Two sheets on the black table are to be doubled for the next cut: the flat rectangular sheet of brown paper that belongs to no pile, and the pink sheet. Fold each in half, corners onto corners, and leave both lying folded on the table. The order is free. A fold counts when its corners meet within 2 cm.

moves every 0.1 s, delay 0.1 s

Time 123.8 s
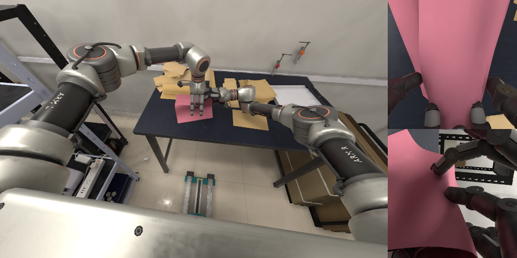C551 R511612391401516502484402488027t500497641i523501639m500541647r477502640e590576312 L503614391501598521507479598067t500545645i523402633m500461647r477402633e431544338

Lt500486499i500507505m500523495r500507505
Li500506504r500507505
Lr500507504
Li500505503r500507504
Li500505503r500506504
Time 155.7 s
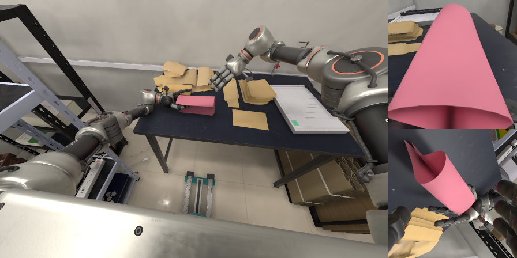C551 R528591389443581488449454427091t500445645i523553647m500553647r477553647e587540317 L489624395598510484483515403009t500513646i523413640m500487648r477426647e414596325

R478500499509492487500
R471503499509491487500
R464505498509491487500e469491504
R461507498509491488500
R461508499509492488500
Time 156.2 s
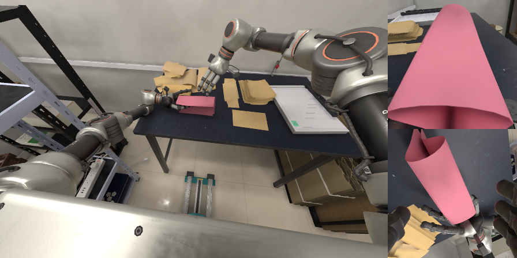C551 R512592388468595497456482412091t500445645i523553647m500553647r477553647e571531319 L489624395598510484483515403009t500513646i523413640m500487648r477426647e415596325

R468510500509492487500
R476512501509491487500
R484515502509491487500e477500498
R490520504510491488500e482506501
R494525506510491488500e485512502
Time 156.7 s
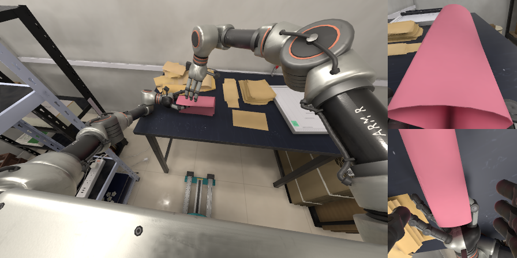C551 R499599388492599511470508405091t500445645i523553647m500553647r477553647e555531319 L489624395598510484483515403009t500513646i523413640m500487648r477426647e415596325

R496528507509492488500e486514501
R498529508505496492500e487517501
R500529507
R501524506
R501518505
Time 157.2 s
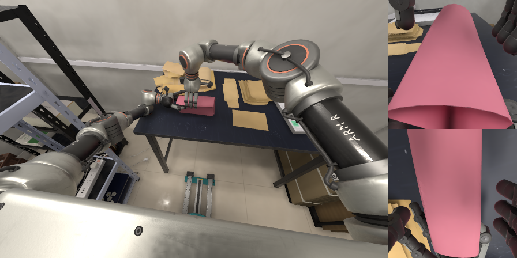C551 R498612391504598520481521404091t500445645i523553647m500553647r477553647e550538319 L489624395598510484483515403009t500513646i523413640m500487648r477426647e415596325

R501510503
R500504502
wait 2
Rt500505500i500498500m500498500r500498500
Rt500511500i500492500m500492500r500493500
Rt500513500i500488500m500489500r500489500
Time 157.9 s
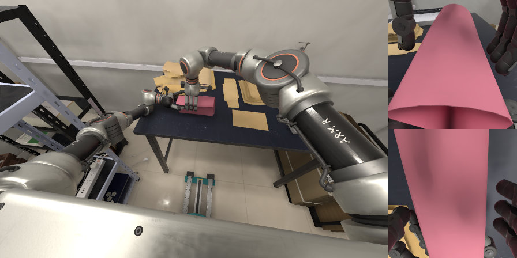C551 R498617392504598521481521404090t500445645i523553647m500553647r477553647e549542320 L489624395598510484483515403009t500513646i523413640m500487648r477426647e415596325

Ri500488500m500489500r500489500
Ri500495500m500495500r500496500
Rt500503500i500496500m500496500r500496500
Rt500496501r500498500
Rt500505499i500492499m500492499r500492499
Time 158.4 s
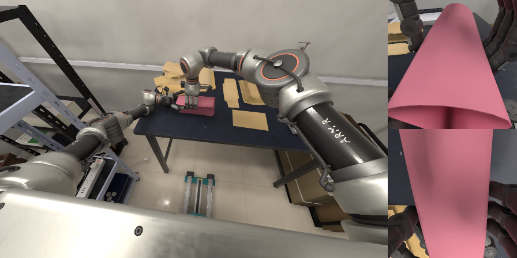C551 R498617392504598521481521404067t500456645i523541647m500541647r477543647e549542320 L489624395598510484483515403009t500513646i523413640m500487648r477426647e415596325

Rt500511499i500490499m500490499r500490499
Rt500513499r500490499
Ri500494499m500492499r500490499
Rt500509499i500497500
Rt500506500m500495500r500492500
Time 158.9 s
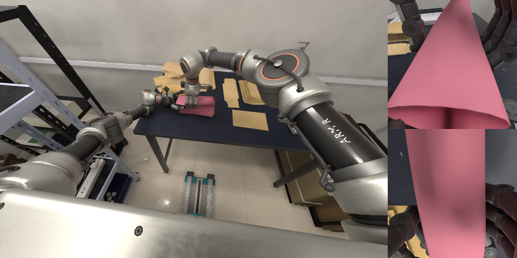C551 R498617392504598521481521404058t500458645i523530646m500534646r477538646e549542320 L488624395598510484483515403008t500513646i523413640m500487648r477426647e415596325

Rt500504500i500500501m500497500r500493500
R500500501t500503500i500501501
R500499501i500502500m500498500r500494499
R499499501t500503500r500495500
R500499501t500503500
R500498500t500503500i500501500
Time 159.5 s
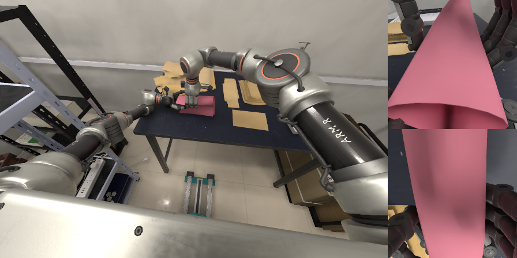C551 R498616392504598521481521404061t500456645i523531646m500534646r477538647e549541320 L489624395598510484483514403009t500513647i523413640m500486648r477426647e415596325

Rm500498500
R500500501t500503500m500499500
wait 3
R500499501t500507499i500499500m500497499r500494499
Rt500512499i500496500m500494499r500491499
R500498501498500501500t500518497i500493499m500491498r500489498
